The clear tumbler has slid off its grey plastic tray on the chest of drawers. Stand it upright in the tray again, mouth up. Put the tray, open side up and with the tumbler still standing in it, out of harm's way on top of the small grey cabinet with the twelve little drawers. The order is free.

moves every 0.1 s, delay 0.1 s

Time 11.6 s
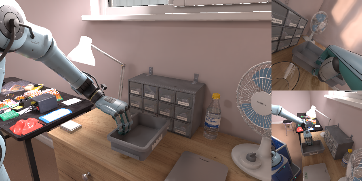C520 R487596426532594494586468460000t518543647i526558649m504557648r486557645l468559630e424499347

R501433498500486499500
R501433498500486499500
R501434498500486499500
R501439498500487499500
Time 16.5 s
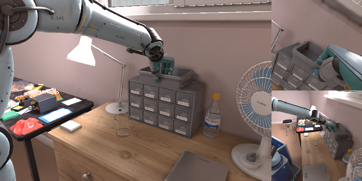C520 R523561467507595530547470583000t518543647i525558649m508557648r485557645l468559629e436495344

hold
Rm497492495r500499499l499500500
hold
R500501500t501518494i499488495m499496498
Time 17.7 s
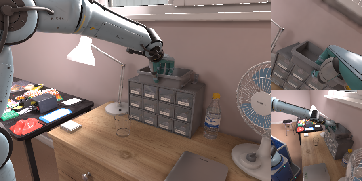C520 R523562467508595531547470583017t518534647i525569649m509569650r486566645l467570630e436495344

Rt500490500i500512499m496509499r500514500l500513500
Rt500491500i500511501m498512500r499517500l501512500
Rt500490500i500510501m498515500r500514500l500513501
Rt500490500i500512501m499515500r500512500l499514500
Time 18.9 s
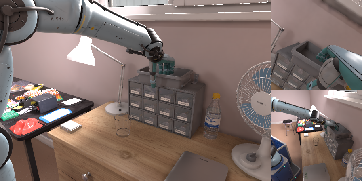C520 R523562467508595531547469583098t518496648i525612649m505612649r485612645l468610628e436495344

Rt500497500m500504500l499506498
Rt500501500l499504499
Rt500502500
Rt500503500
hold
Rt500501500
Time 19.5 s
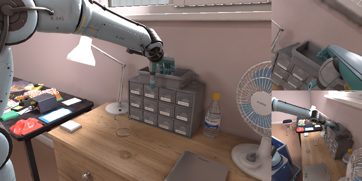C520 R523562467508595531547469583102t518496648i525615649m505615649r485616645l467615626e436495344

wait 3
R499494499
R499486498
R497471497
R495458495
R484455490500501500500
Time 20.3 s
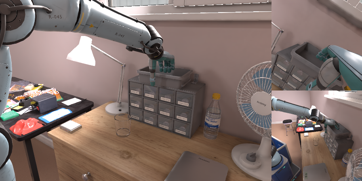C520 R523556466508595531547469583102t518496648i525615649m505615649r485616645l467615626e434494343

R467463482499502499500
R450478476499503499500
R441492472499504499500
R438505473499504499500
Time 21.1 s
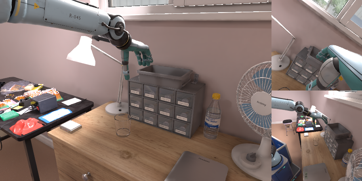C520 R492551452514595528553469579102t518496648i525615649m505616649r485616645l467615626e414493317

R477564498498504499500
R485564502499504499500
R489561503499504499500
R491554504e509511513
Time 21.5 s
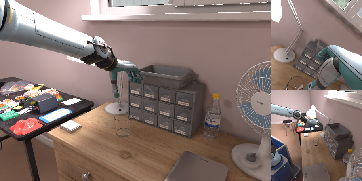C520 R484572451517595526556469577102t518496648i525615649m505616649r485616645l467615626e416496317

R493547503499503500500
R494539502
R496531501500502499500
R497521501500502499500
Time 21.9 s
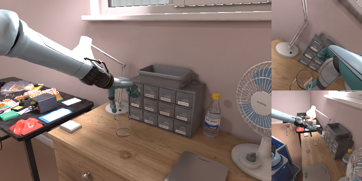C520 R482589452518595524559470575102t518496648i525615649m505616649r485616645l467615626e418501321

R499512501
hold
hold
hold
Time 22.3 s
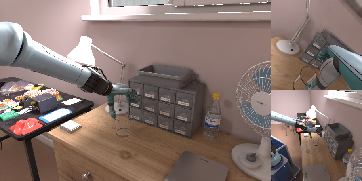C520 R482592452519595524560470574102t518496648i525615649m505616649r485616645l467615626e418503321

R500513500
R500527500
R500538500
R500538500500499500500
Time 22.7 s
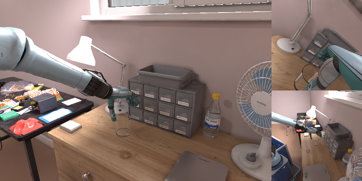C520 R482599452519595524560470574102t518496648i525615649m505616649r485616645l467615626e418507322

R500534499
R500527499
R500517499500500500500
hold
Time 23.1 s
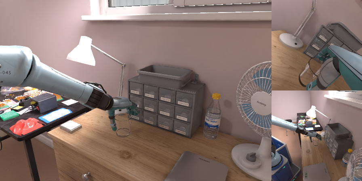C520 R482610452519595523559470575102t518496648i525615649m505616649r485616645l467615626e419514324

hold
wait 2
Rt500504500i500496500m500496500r500497500l500497502
Rt500508500i500493500m500493500r500493500l500494503
Rt500510500i500490500m500490500r500490500l500491503
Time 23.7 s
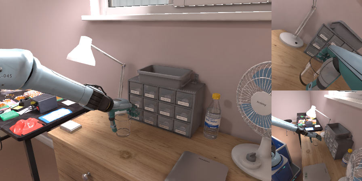C520 R482610452519595524559470575094t518500648i525611649m505612649r485613645l467612628e419514324

Rt500511500i500490500m500490500r500489500l500492502
Rt500511500i500490500m500489500r500490500l500492501
Rt500511500i500490500m500489500r500490500l499494499
Rt500505500i500496500m499500500r500496500l499501498
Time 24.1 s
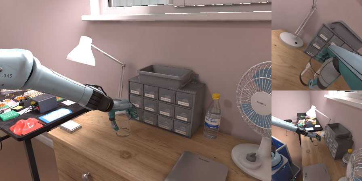C520 R482610452519595523559470575075t518509648i525602649m505600649r485599645l468598632e419514324

Rt501521499i500490500m500498499
Rt502536495i499483499m500494499
Rt503540493i499479498m501491498
Rt503540492i499476497m501488498l500499500
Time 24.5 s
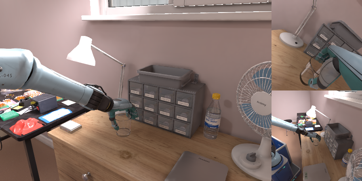C520 R482610452519595523559470575072t517512648i525603649m505601649r485598645l467601630e419514324

Ri499474497m501487498r500497500l500496500
hold
Rm500487498r500497500
hold
hold
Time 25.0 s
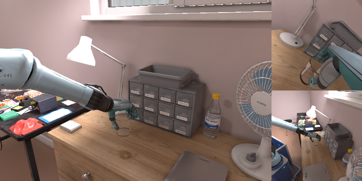C520 R482610452519595523559470575071t518513648i525602649m504601649r485595645l468597630e419514324

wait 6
R500494500
R501485500
R503470500
R505455500
R507443500500499500500
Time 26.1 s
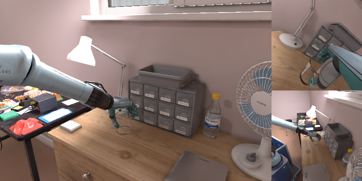C520 R482604452519595524559470575071t518512648i525602649m504601649r485595645l468597630e419509323

R509437500
R512435499
R515434499
R519434498500499500500
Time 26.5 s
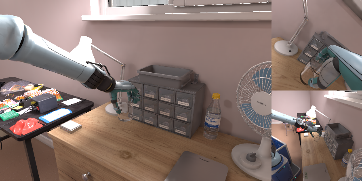C520 R486581451518595524559470575071t518512648i525602649m504601649r485595645l468597630e417496321

R522434499
R525435498
R528436498500499500500
R530439497
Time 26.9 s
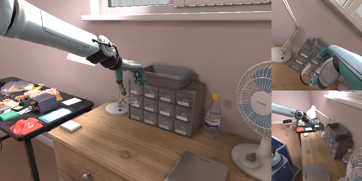C520 R493561451518595524558470576071t518512648i525602649m504601649r485595645l468597630e416492319

R532442497
R532447497500499499500
R531453497
R527460498
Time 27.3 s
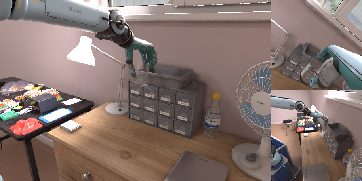C520 R505540450518595524557470577071t518512648i525602649m504601649r485595645l468597630e417491323

R523467498
R517475498500500500500
R510485499
hold
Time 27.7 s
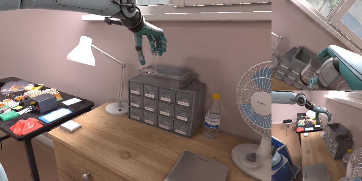C520 R512532449517596524557470577071t518512648i525602649m504601649r485595645l468597630e419491326

hold
hold
R508499511
R516499523
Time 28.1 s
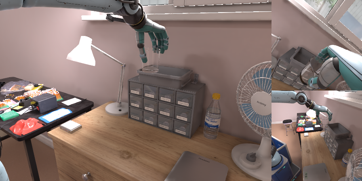C520 R512531450518595524557470577071t518512648i525602649m504601649r485595645l468597630e419491327

R526500537
R531500544
R534499548
R535500549
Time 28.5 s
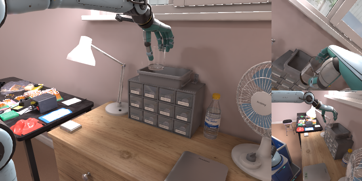C520 R524531466517596523557471577071t518512648i525602649m504601649r485595645l468597630e430492340

R532506546
R529514540501501499500
R521524529
R513531518
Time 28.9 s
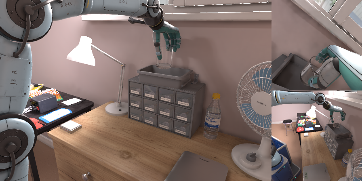C520 R532535478518596523557471577071t518512648i525602649m504601649r485595645l468597630e441495354

R505533508
R501532502
R500527500
R500523499
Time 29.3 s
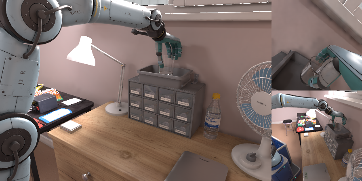C520 R534547480518595524557470576071t518512648i525602649m504601649r485595645l468597630e442496355

R500519500
R500513499
hold
hold
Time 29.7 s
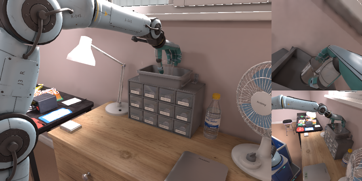C520 R534551480518595524557470576072t518512648i525602649m504601649r485595645l468597630e442496356

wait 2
R500501500t501520498i499487500m501494500
Rt500499500i500499500m500499500
Ri500501500m500501500r500501500l500501500
hold
Rt500501500i500501500m500501500r500502500l500502500
Rt500499500m500501500r500502500l500502500
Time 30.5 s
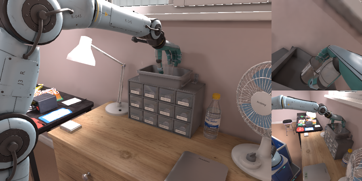C520 R534552480518595524557470576077t518510648i525606649m504603649r485596645l468599630e442496356

Rt500496500i500504500m500505500r500506500l500505500
Rt500490499i500507500m500509500r500512500l501507500
Rt500490500i500511500m500510500r500514500l500509499
Rt500492500i500508500m501508500r500511500l500507498
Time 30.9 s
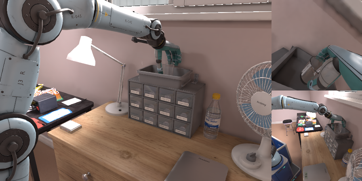C520 R534552480518595524557470576096t517500648i525615649m504613649r485609645l468608629e442496356

Ri500502500m501503500l499506498
Rt500499500i500498500m501500500l499505498
Ri500497500m500498500l500502499
Ri500497500l500501500
hold
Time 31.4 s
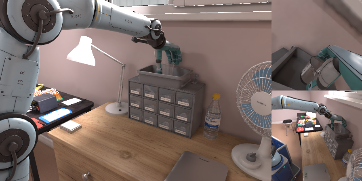C520 R534552480518595524557470576097t517498648i525613649m505613649r485613645l467614627e442496356

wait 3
R499495500
R499486500
R499471499
R498456497
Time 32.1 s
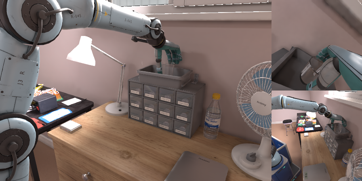C520 R534548480518595524557470576097t517498648i525613649m505613649r485613645l467614627e442496355

R491453486
R480461470
R470475455
R464485448
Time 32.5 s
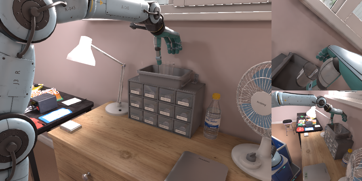C520 R528534472518595524557470576097t517498648i525613649m505613649r485613645l467614627e436493348

R465493448
R468497452
R472498459
R476498466
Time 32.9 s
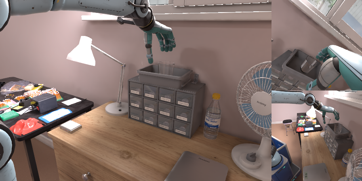C520 R518532457519595525557469576097t517498648i525613649m505613649r485613645l467614627e424491332

R483498476
R491499486
hold
R499500499
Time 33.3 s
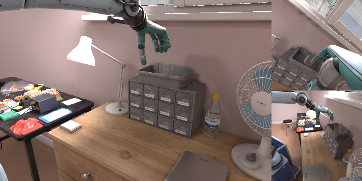C520 R513532449518595524557470576097t517498648i525613649m505613649r485613645l467614627e419491326

hold
hold
hold
hold
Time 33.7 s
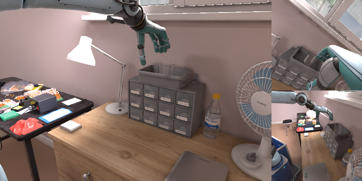C520 R513532449518595524557470576097t517498648i525613649m505613649r485613645l467614627e419491326

hold
hold
hold
hold
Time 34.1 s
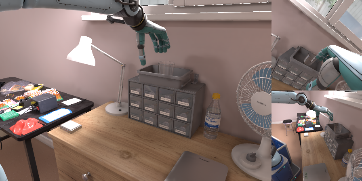C520 R513532449518595524557470576097t517498648i525613649m505613649r485613645l467614627e419491326

done
